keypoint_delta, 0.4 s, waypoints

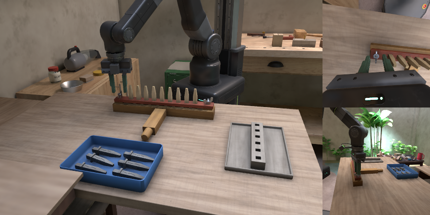R -183 382 1027, 0 100 0, 100 0 -7, 36. Base. Camera 469, -2 41 91, 100 4 0

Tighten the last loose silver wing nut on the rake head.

R500520500501500486499500514 B500500500
